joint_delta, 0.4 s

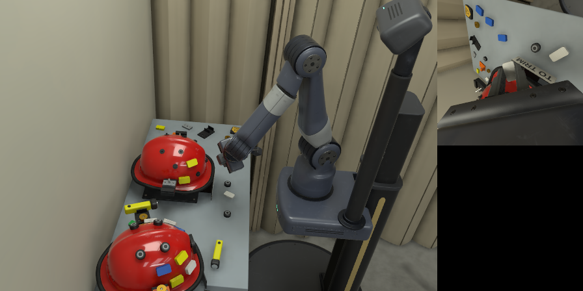R joints -21 24 121 -53 53 29, 371 -35 132, 18 -62 -77, -45 64 -62, 21. Torso joints 495. Base. Camera 362 1166 1125, 2 -79 -61, -100 -7 5

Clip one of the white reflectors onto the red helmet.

R362577454417638675479 B500500500
